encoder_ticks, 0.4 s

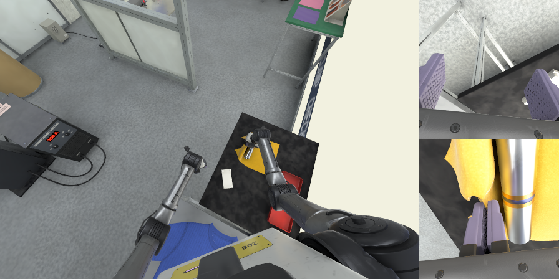R joints 5 10 12 73 16 -76 31, 429 -367 70, 10 10 -99, -71 -68 -15, 3. L joints 12 3 -44 82 10 -89 43, 380 11 117, 0 0 -100, 0 -100 0, 94. Torso joints 631. Base. Camera 213 -18 954, 34 -11 -93, -31 -95 0
2110,2158,2180,2878,2228,1182,2397,3,2184,2079,1542,2982,2166,1037,2541,94,631,0,0,2048

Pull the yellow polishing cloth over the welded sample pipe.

2021,2190,2270,2920,2409,1235,2268,5,2184,2079,1542,2982,2165,1038,2542,94,631,0,0,2048
